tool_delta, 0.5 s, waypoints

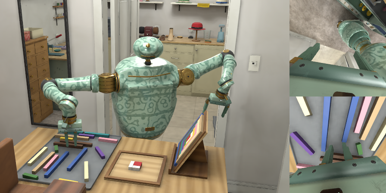R -351 738 1373, 1 100 0, -98 1 -19, 28. L 422 695 1695, -21 96 17, -98 -20 -10, 110. Base. Camera 806, 1 33 94, 100 -2 0

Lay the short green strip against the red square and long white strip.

R448579519499500485500 L500500500 B500500500
